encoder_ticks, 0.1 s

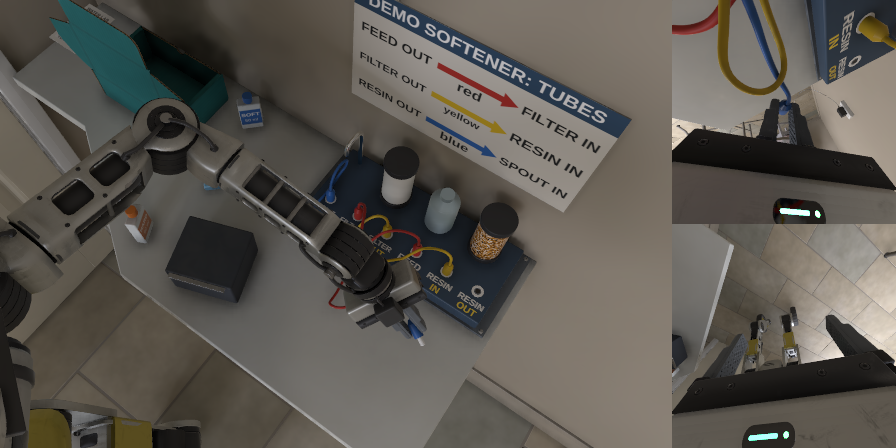R joints 108 45 -85 114 -71 101 -109, 371 -159 269, 0 0 -100, 0 -100 0, 110. L joints 86 46 -101 88 -98 41 -40, 586 173 86, 46 -35 -81, 89 16 43, 15. Torso joints 442. Base. Camera 427 -75 1005, 7 44 -90, 99 -16 0
3275,2563,1086,3345,1241,3198,811,110,3026,2568,901,3050,936,2515,1599,15,442,0,0,2048

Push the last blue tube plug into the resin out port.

3275,2563,1086,3345,1242,3198,811,110,3062,2514,874,2999,884,2575,1513,0,442,0,0,2048
